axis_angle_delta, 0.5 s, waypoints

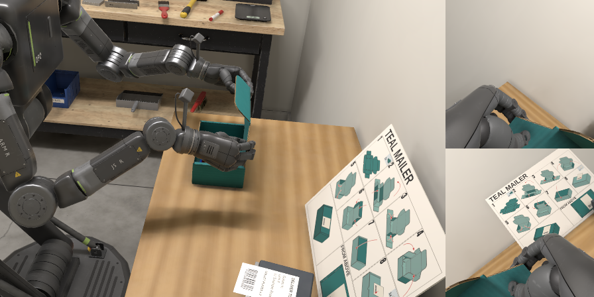R 596 -133 1006, 62 70 -36, 75 -66 0, 8, tips 15 33 125, 24 56 126, 6 56 125, -10 40 67, -22 39 60. L 594 135 1007, 64 -68 -36, -74 -68 -2, 3, tips 15 -36 124, 23 -53 125, 6 -54 125, -10 -41 64, -21 -39 58. Base. Camera 536 -1087 1637, 0 83 -56, 100 5 8

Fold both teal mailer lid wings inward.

right position: 0.0 0.0 0.0; rotation: -0.52 -0.17 -0.84 0.1; gripper: 0.0; thumb: 0.1 1.2 -0.4; index: -0.1 -0.7 -0.2; middle: 0.0 -0.5 -0.2; ring: 0.0 0.0 -0.3; little: 0.1 0.0 -0.2
left position: 0.0 0.1 0.0; rotation: 0.05 -0.10 0.99 0.1; gripper: 0.0; thumb: 0.2 -1.7 -0.6; index: -0.1 0.5 -0.2; middle: -0.1 0.9 -0.4; ring: 0.0 0.0 -0.5; little: 0.1 -0.1 -0.4
